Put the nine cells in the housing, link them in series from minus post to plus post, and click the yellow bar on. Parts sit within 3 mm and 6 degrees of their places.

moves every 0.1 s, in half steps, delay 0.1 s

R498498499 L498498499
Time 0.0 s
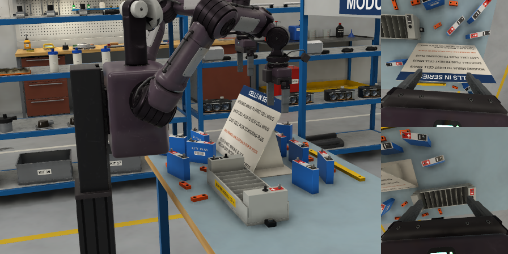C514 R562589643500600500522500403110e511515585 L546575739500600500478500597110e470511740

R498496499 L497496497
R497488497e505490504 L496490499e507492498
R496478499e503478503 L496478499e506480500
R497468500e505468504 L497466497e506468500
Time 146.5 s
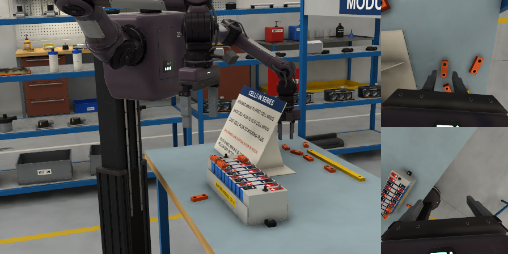C514 R501574545500600500448500414110e430498563 L593653780500600500599500512038e533539790

hold
L498496500
hold
L498500500
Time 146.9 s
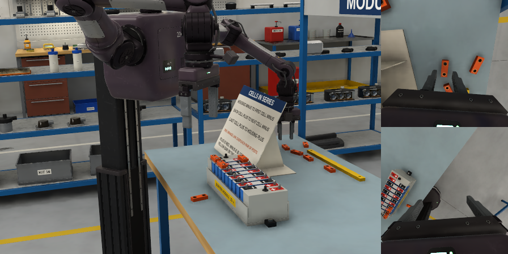C514 R501574545500600500448500414110e430498563 L593652780500600500599500512038e533539790

L498514500
L498530498
L498540498498498500500
L498540498
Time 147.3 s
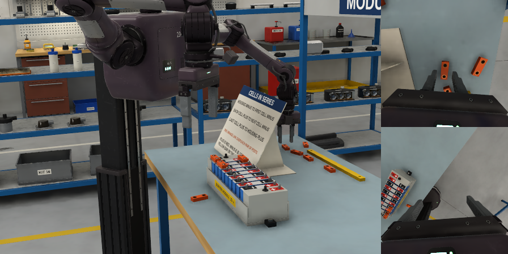C514 R502574545500600500448500414110e430498563 L593660780500600499599501513038e537540787

L496526500
L496510500
L498502498
hold
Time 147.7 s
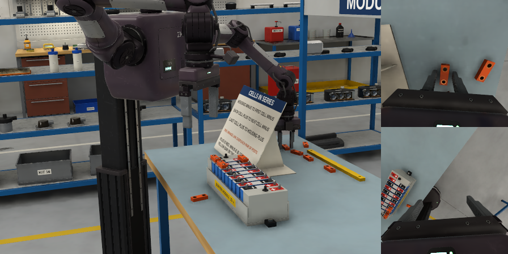C514 R501574545500600500448500414110e430498563 L593663780500600499599500513038e539540786

hold
L498498500500500498462
hold
hold
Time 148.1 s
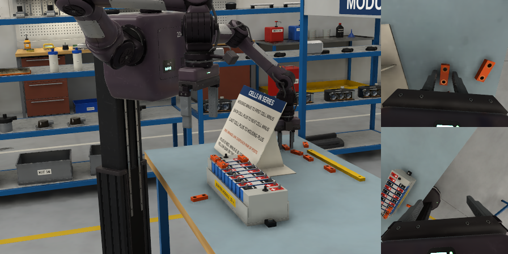C514 R502574545500600500448500414110e430498563 L593663780501600499599500513038e539540786

hold
hold
hold
hold
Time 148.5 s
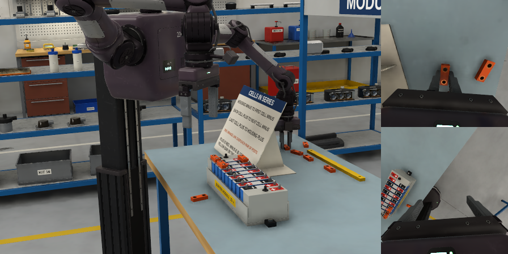C514 R502574545500600500448500414110e430498563 L593663780501600499599500513019e539540786

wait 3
L500464490
L503434474
L509436438
L518454401502498502500
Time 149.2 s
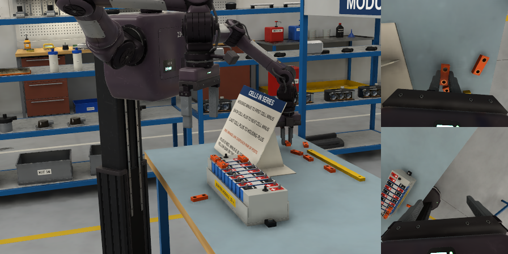C514 R502574545500600500448500414110e430498563 L594654776501600499599499513019e535539788

L525464383502496502500
L526468379
L525468381500496500500
L523466381
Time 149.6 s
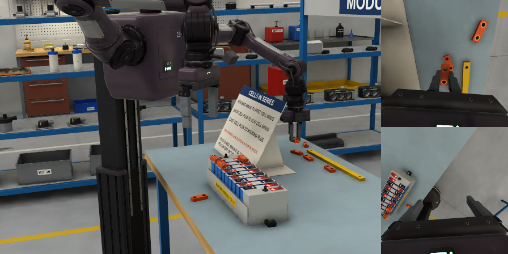C514 R502575545500600500448500414110e430498563 L600646750500600500599500515019e545539781

L521468383498496500500
L521468381
L523468381500498500500
L525468381500496500500
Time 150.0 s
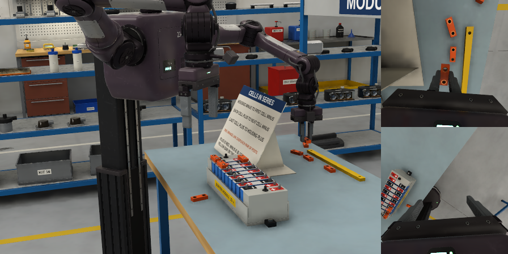C514 R501574545500600500448500414110e430498563 L606639720500600500598500518019e557540768

L525468381
L521468381500498500500
L511468381500496500500e544492402
L495470382e536478404
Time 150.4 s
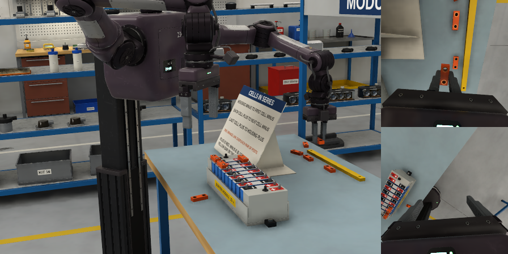C514 R502575545500600500448500414110e430498563 L610633697500600500598500520019e568539749

Re508502500 L469472389500498498500e524468415
L441474399500496498500e515472433
L414480418e508474454
L393490441500498500500e503480472
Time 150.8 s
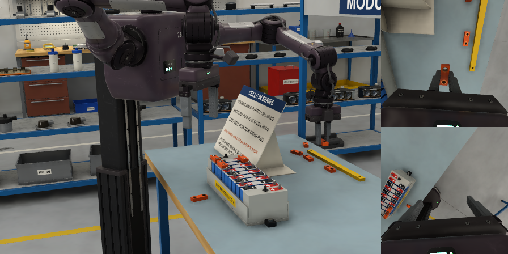C514 R501574545500600500448500414110e429498563 L602627672501600500597499523019e571532735

L384494461500496502500e501494484
L379496472498496502500e501500486
L377498474e501488472
L377500478500496500500e502490460
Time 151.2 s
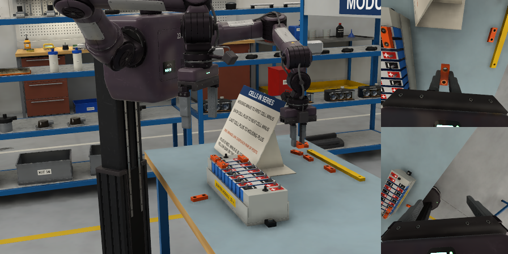C514 R501574545500600500448500414110e429499563 L576626663501600499597499525019e571530731

L379498478e504500458
L383500477500498502500e504508452
L403508480500498502500e502514450
L427520487e500518454
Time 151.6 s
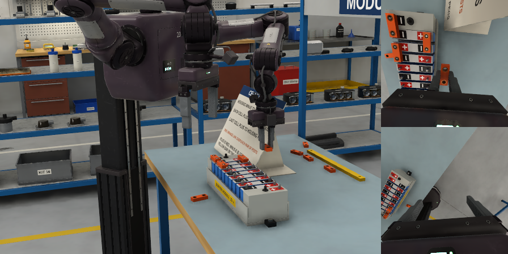C514 R501575545500600500448500414110e430499563 L550627658501600500596499527019e572531721

L458532494
L482538499
L494526502
L498510504
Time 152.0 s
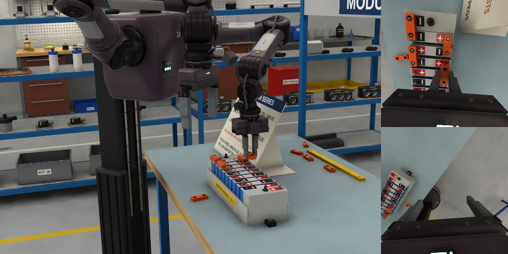C514 R501575545500600500448500414110e430498563 L542634656500600500596500527019e572535716

hold
L498498502500498500500
hold
L500500502
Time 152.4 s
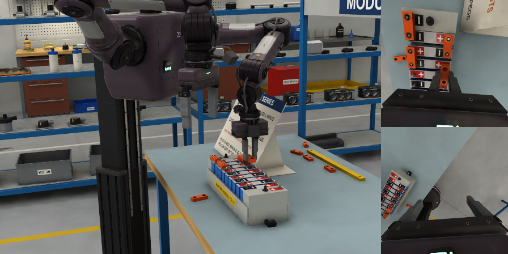C514 R501575545500600500448500414110e430499563 L542634656500600500596500528019e572536716

hold
L502502502
L502506500
L502512500500502500500
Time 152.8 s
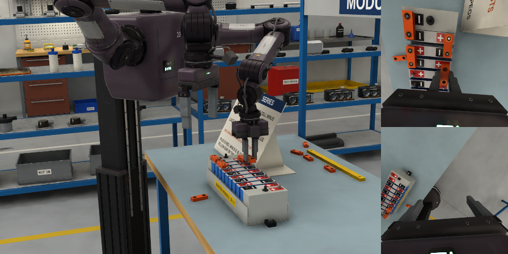C514 R501575545500600500448500414110e430499563 L542635656500600500596500528019e572536716

L500516502
L500518504
L500516502
L500510502
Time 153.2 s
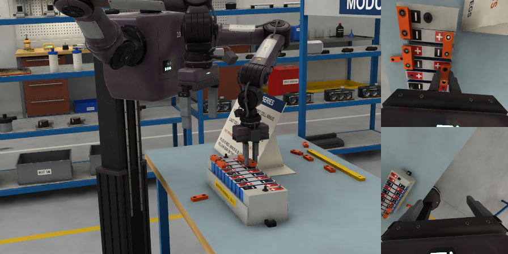C514 R501575545500600500448500414110e430499563 L543639656500600500596500527019e572538715

hold
hold
L498502502500500500512
hold
hold
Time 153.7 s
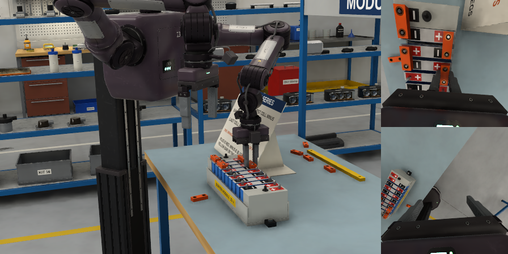C514 R501575545500600500448500414110e430498563 L543639656501600500596499527019e572539715

hold
hold
L500500504
L500486504
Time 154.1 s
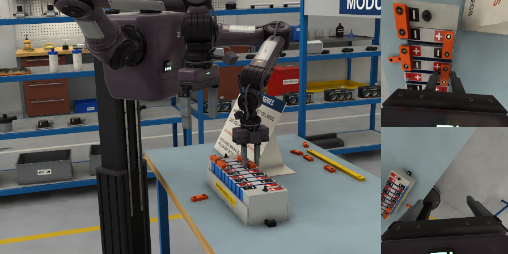C514 R501575545500600500448500414110e430499563 L543640655500600500596500527031e572539715

L498462504
L508458506500510500500
L527478511500528500500e503476522
L543496518500548502507e501480526
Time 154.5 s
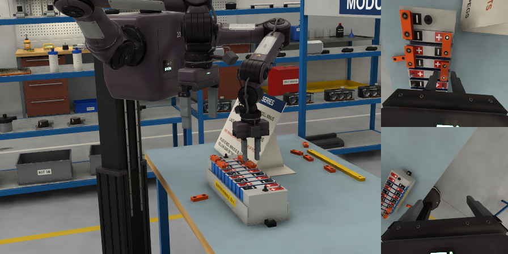C514 R501575545500600500448500414110e430498563 L544633656500600500598500521031e572534718

L561500523500564500500e502480536
L569500529500572500500e500480536
L569498529498574500500e497478532
L567498531498576500500
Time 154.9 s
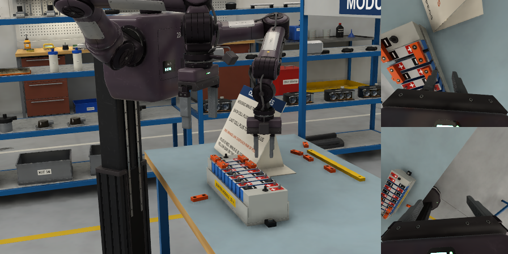C514 R501575545500600500448500414110e430499563 L560633662500600500594500466038e572530726

L568498533500578500500
L574500537500560498500
L586498544500528498500
L580500546e495492528
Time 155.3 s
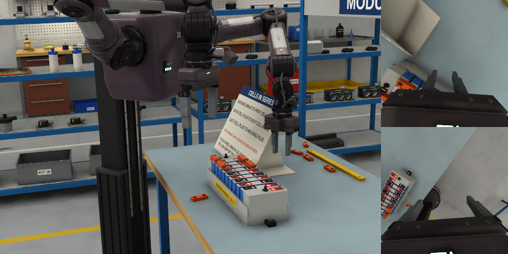C514 R501575545500600500448500414110e429499563 L574633668500600500573500431038e571527734

L564500539
L548498534
L541498530e499516518
L544498544e495516532
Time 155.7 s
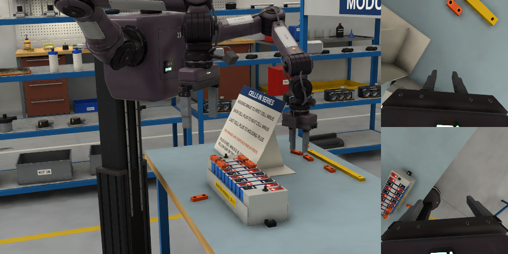C514 R501575545500600500448500414110e429499563 L588633676500600500572500431038e570527739

L553500574
L551498598e483512561
L531498615e472516581
L510500624
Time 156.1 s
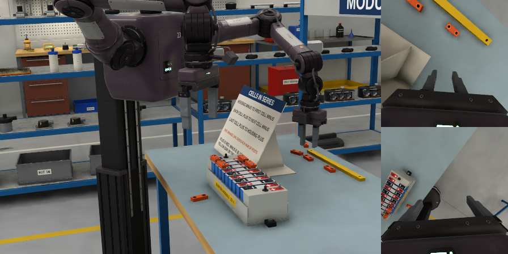C514 R501575545500600500448500414110e429499563 L599633697500600500572500431038e565530754

L492500625
L482498623
L480498623
L478498621
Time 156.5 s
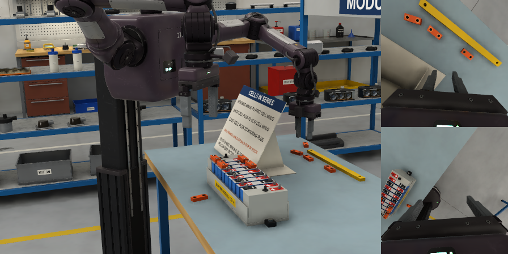C514 R501574545500600500448500414110e430499563 L597633721500600500572500431038e552534775

L476500621
L473500619500500500500
L467500618e422522554
L461498618e418514544
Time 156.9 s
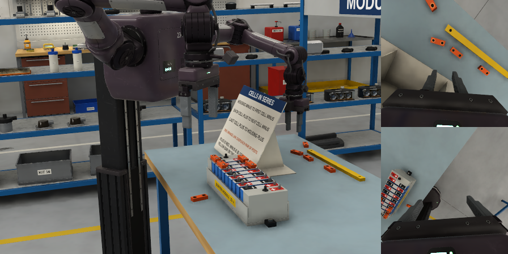C514 R501574545500600500448500414110e430499563 L592634748500600499572500431038e533541790

L457498618e424502536
L455500614e425490529
L451500612e435476523
L451498612e439474515
